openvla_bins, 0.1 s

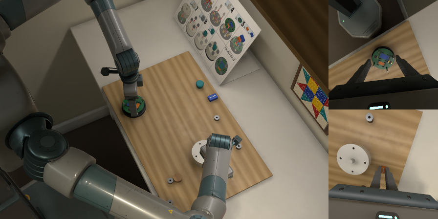R 173 246 1605, 2 52 85, 50 73 -46, 15. L -119 -30 1752, 2 51 86, -8 -85 51, 93. Base. Camera 1534, -2 -52 -86

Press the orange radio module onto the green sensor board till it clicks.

127 124 122 128 128 128 16 128 124 120 128 128 128 185 128 128 128
